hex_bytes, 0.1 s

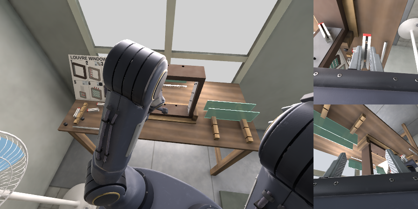R 401 373 246, -27 90 35, -80 0 -60, 81. L -94 619 420, -38 89 25, -22 17 -96, 15. Base. Camera 750, 0 78 62, 100 0 0

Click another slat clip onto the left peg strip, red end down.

80080080080080080043283375F7C9842757786FFF800800800
